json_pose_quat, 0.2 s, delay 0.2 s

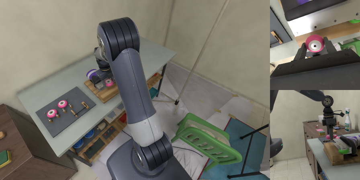R 544 -22 121, 1 0 -100, 20 -98 0, 56. Base. Camera -5 143 720, 52 -36 -78, -55 -83 1
{"arm": {"position": [0.544, -0.022, 0.121], "rotation": [0.000, 0.995, 0.102, 0.003], "gripper": 0.056}, "base": [0.000, 0.000, 0.000]}

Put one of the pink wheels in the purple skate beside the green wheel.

{"arm": {"position": [0.557, -0.105, 0.098], "rotation": [0.002, 0.995, 0.102, 0.002], "gripper": 0.047}}
